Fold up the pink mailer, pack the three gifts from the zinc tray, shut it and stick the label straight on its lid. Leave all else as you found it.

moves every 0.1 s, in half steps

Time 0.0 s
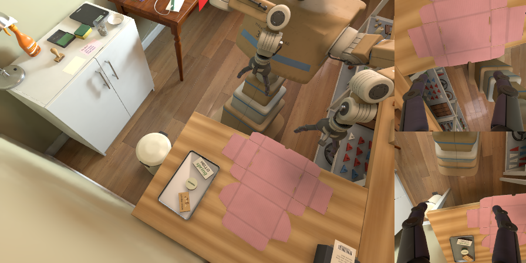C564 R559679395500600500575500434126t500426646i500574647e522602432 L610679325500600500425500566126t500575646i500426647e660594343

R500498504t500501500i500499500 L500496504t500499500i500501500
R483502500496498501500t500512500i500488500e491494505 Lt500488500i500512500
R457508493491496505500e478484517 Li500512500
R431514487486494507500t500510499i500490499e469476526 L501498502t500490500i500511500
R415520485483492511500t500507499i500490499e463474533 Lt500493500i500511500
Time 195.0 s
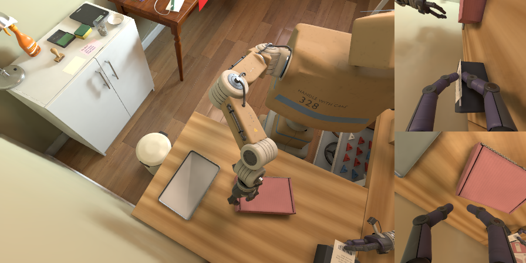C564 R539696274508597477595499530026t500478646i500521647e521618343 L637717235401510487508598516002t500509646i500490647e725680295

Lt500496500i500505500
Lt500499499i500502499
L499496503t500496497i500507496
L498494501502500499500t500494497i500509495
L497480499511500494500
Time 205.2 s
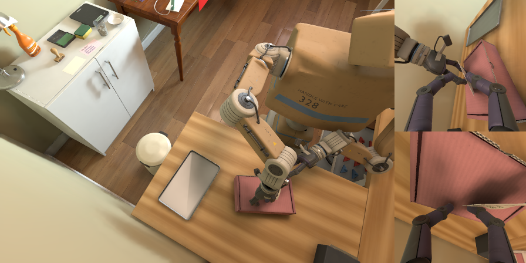C564 R563714275507597477595500531025t500479645i500521646e529629334 L580697298416526453502589545021t500518645i500481646e687708317

R498506501 Lt500502501
R494494496
R492484490
R495482491i500501500 Le498482471
Rt500502499i500499499 Le492466445
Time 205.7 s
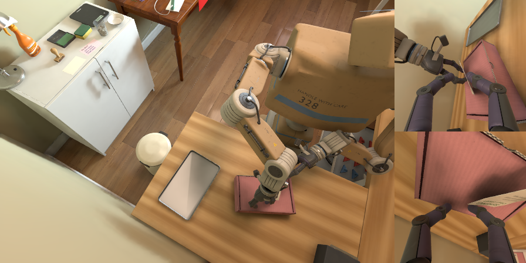C564 R562712273507597477595500531032t500474647i500523647e530628334 L580697298416526453502589545022t500520646i500481646e687706314

Rt500504499 Le489458438
Le486456441
R500496500i500499500 L501496504499500498500e482454447
R488482496500498500500 L501486502496498491500t500501500e467468470
R474466493500494500500 L498478501491496482500e450486497
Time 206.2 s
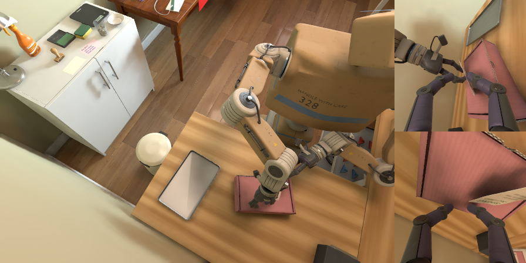C564 R561711273507597477595500532027t500478646i500521647e530627334 L580697298416527452503590544022t500520646i500481646e681696302

R460460491500490500500 L484484502488498479500e444496515
R453462494500488500500 L470494500488498479500e444494517
R450464493500488500500 L464498494489496481500
R456468495500488500500 L460500491490496480500e453476500
R473478497 L460500491490498480500t500499500e459474498
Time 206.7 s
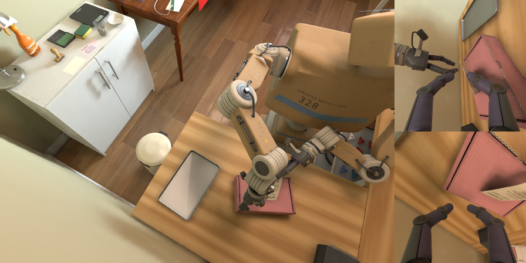C564 R548701270510597478591500542026t500478646i500521647e527621337 L572695296424537447521591535023t500521646i500481646e666692304

R492492501 L464502494489498481500e460484508
L466504496488498479500
L469504497488498479500
L483502500493498486500
hold
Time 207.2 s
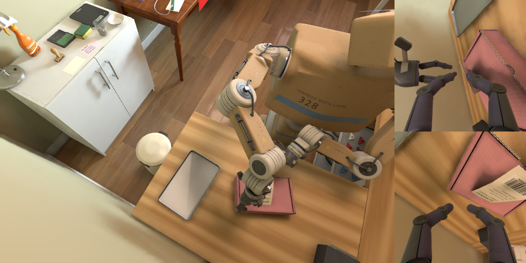C564 R547700270510597478591500542026t500478646i500521647e527621337 L563697294432544441535590527022t500520646i500481646e656687306

hold
L505496502
hold
hold
Lt500500499
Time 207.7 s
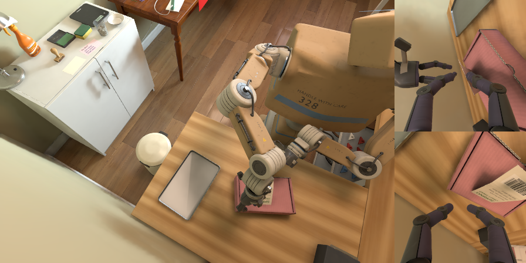C564 R547700270510597478591500542026t500478646i500521647e527621337 L563697293433545441536589526022t500520646i500481646e656687306

R503498503 L503496501
R510502505500498500500 L502492493501504502500
R517504506 L504490483500506504500
R522506507 L506496483
R522508507 L505502485t500500501
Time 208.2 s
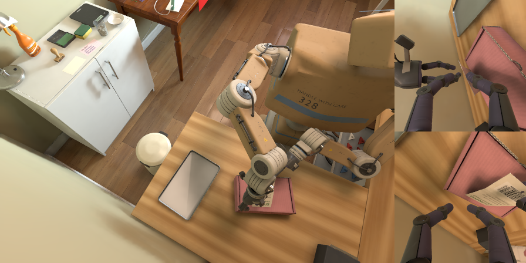C564 R550702270511597478590500543026t500478646i500521647e527622337 L563696290431544443536590526022t500520645i500481646e660693309

R522508507500498500500 L504510499
R522506507 L504518511
R522506507498498501500 L504520518
R522506507 L504520518
R520506507500498500500 L504520516t500501500
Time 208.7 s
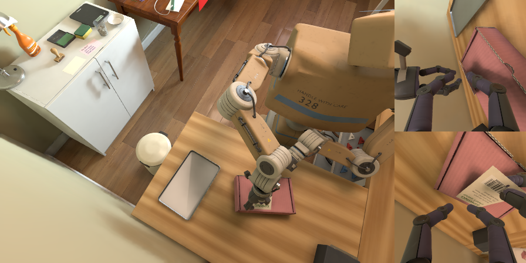C564 R555704272511597478590500544026t500478646i500521647e527623336 L563701292430543443535590525022t500520646i500481646e661695311

R520508507 L504520516
R522508507 L503522514
R519506506 L504520511
R512502504 L505512507
Lt500499500
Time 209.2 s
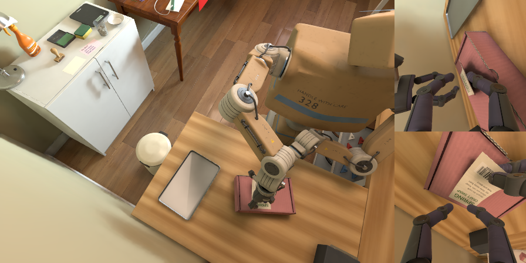C564 R559707273511597478589500545026t500478646i500521647e528624335 L564707294430543443535590525023t500521646i500481646e662697313

hold
hold
hold
R508512505
R516526509e508510493
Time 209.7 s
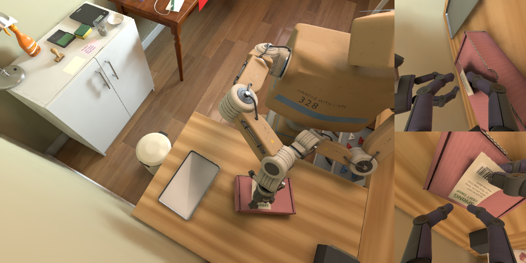C564 R560708273511597478589500545026t500478646i500521647e528625335 L564707294430543443535590525022t500520646i500481646e662697313

R518528508e506512493
R514526508
R508522505 L501496504
R505516502
R503512501500498500500
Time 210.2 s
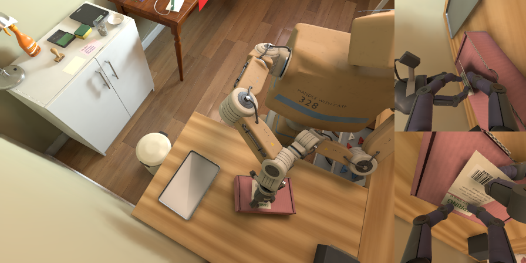C564 R562714274511597478589500545025t500479646i500521647e529628334 L564707294430543443535590525023t500520646i500481646e662697313

hold
Lt500499499
hold
Rt500498501
hold
Lt500499499
hold
Lt500498499
Rt500497501
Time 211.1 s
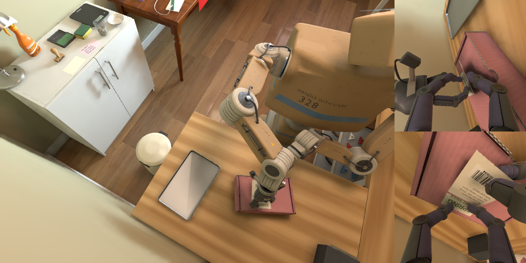C564 R562714274510597478589501545025t500479645i500521646e529628334 L564707295430543443535590525023t500520646i500481646e662697313

Lt500498500
Rt500497502 L504496505
R503510503 L503496507
Ri500500501 L504494509t500499500
L504494509
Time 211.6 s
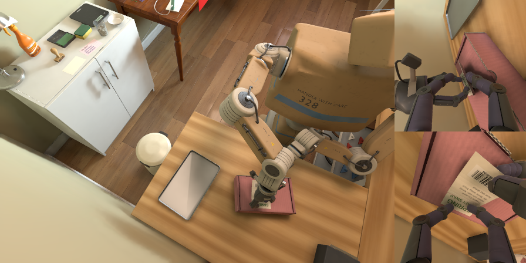C564 R562714274510597478589501545025t500479646i500521646e529628334 L564707296430543443535590525021t500519646i500481646e662697313

Lt500501500
Rt500497502 L501498504
hold
Rt500496502
Ri500501500
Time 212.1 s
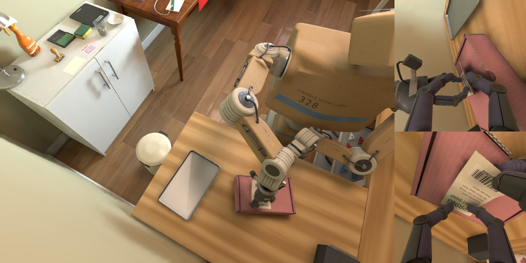C564 R562714274510597478589501545025t500479646i500521647e529628334 L564707296430543443535590525022t500520646i500481646e661697313

Le502480471
Le503458445
Le503454445
Le506458453
Le507462461
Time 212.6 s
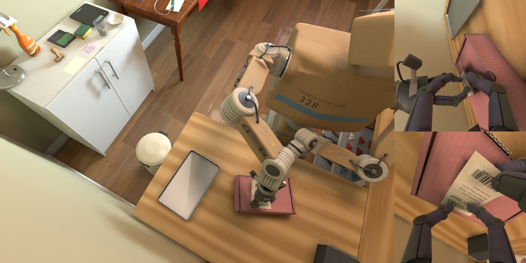C564 R562714274510597478589501545025t500479646i500521647e529628334 L564707296430543442535590525022t500520646i500481646e661686302

Le507466467
Rt500495502 Le507472474
Le507474478
L501496504e505480485
L504496509e502488493
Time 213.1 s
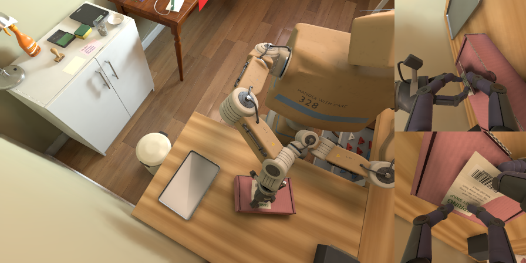C564 R562714274510597478589501545025t500479646i500521646e529628334 L564706296430543442535590525022t500520646i500481646e661676294

Ri500501501 L504496516e497496499
Rt500494502 L503494520
L508492521
L525484521
Rt500494501 L543476518
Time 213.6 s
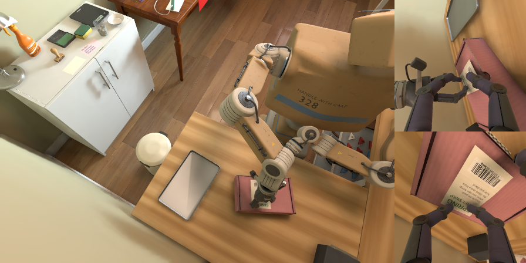C564 R562714274510597478589501545025t500478646i500521647e529628334 L566705301430543443535590525022t500520646i500481646e660674293

L555474511
Ri500502501 L562474507
Rt500495502i500503501 L560474505
L546478504
Rt500496502i500504501 L526486501
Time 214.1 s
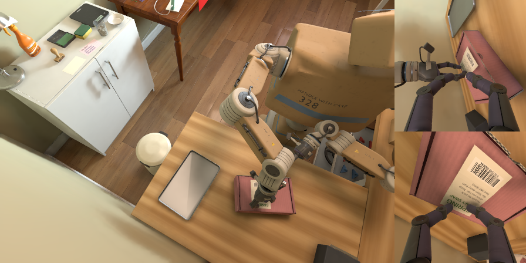C564 R562714274510597478589501545025t500478646i500520646e529628334 L580699303430543443535590525022t500520646i500481646e666666287

L509496501
hold
Ri500504501
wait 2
L501498502
Rt500495502
Rt500495503 L501498502
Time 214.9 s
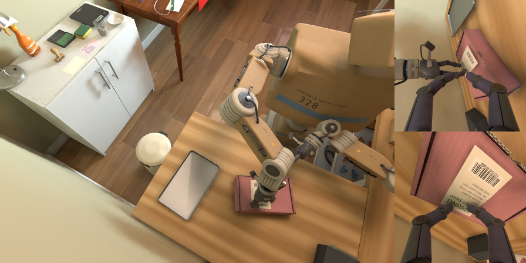C564 R562714274510597478589501545026t500478646i500521647e529628334 L582698303430543443535590525022t500520646i500481646e666666286

hold
Ri500504502
Ri500503501
R503502503502510499500
R505490507502524499500
R502484523501524497500i500501500
R503484542499516498500t500500499i500498499
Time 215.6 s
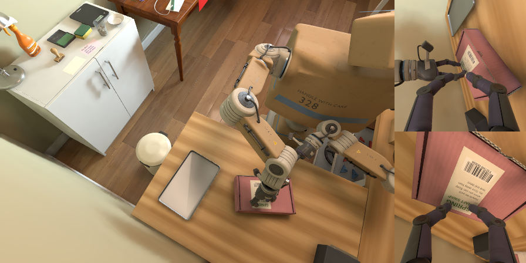C564 R563712276508597477594501534034t500474648i500524648e528627335 L582698303430543443535590526022t500520646i500481646e666666286

R503496548t500503498i500497499
R503508542t500504498
R504514526
R502516512
R503512503
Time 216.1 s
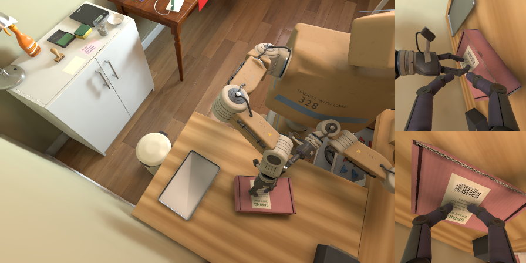C564 R563714284507597476595501531027t500478646i500522647e523628337 L582698303430543443535590525022t500520646i500481646e666666286

hold
hold
hold
Rt500501500i500498500
Rt500505499i500493498
R502498506t500507498i500490497
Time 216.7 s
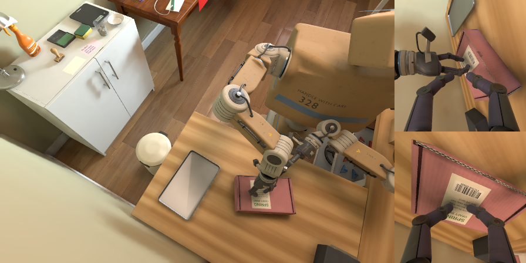C564 R563714284507597476595501531022t500479645i500518645e524628337 L582698303430543443535590525022t500520646i500481646e666666286

R502484512
R503478525t500497501i500505502
R505486541
R505500541 L501498504
R503510531
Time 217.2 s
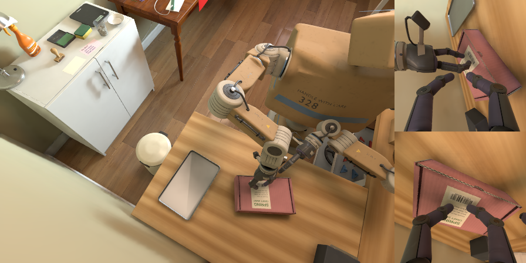C564 R563713292507597476595501531025t500479646i500520647e520626340 L582698303430543443535590525022t500520646i500481646e666666287

R503516520
R502516510e501506497
R501508502
hold
hold
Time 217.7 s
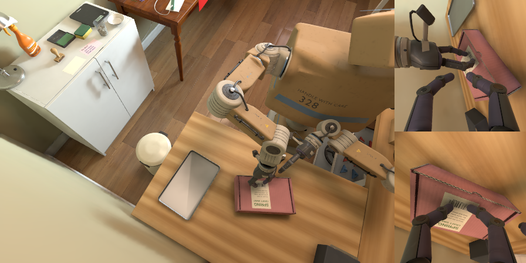C564 R564715293507597476595501531026t500478646i500521646e519627340 L582698303430543443535590525022t500520646i500481646e666666287

R498480501 L526484495t500503500i500497500
R492454501t500496501i500504500 L549470488t500507500i500493500
R463440499 L559462486t500515500i500485500
R428444497t500495500i500506500 L556464490
R406454495t500496500i500505500 L534478494
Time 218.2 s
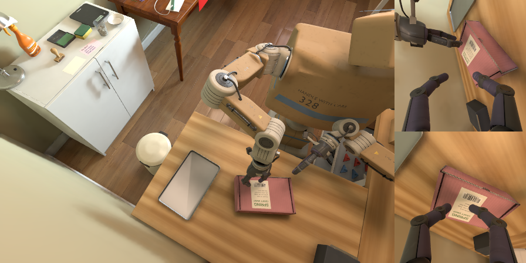C564 R553703293507597477595500531035t500474646i500526647e514622346 L594691300430543443535590525050t500534646i500467646e675663282

R400460495t500495500i500505500 L512492498
R400462495t500495500i500505500
R402462496t500495500i500505500e479484536
R413468496t500495500i500505500
R430472496
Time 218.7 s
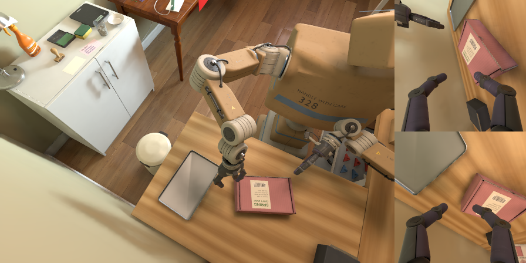C564 R526694291508597477595500531050t500466646i500533647e506618358 L594691300430543443535590525053t500535646i500465646e677663282

R461482500
hold
hold
R504498500
hold
hold
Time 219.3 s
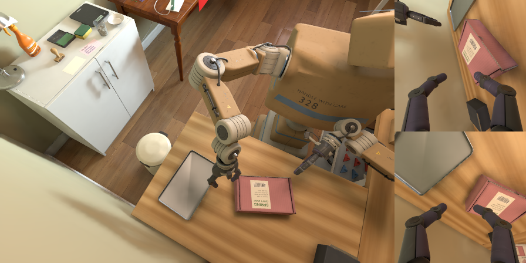C564 R523693291507597477595500531052t500465646i500534647e505618359 L594691300430543443535590525053t500535646i500465646e677663282

hold
R504498499
hold
hold
hold
hold
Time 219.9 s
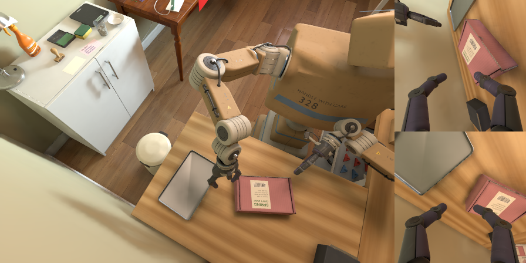C564 R523693290507597477595500531052t500465646i500534647e506618359 L594691300430543443535590525053t500535646i500465646e677663282

hold
hold
hold
hold
hold
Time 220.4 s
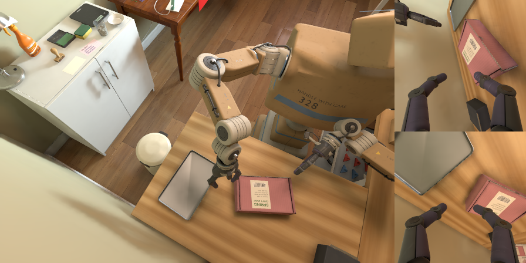C564 R523693290507597477595500531052t500465646i500534647e506618359 L594691300430543443535590525053t500535646i500465646e677663282

done
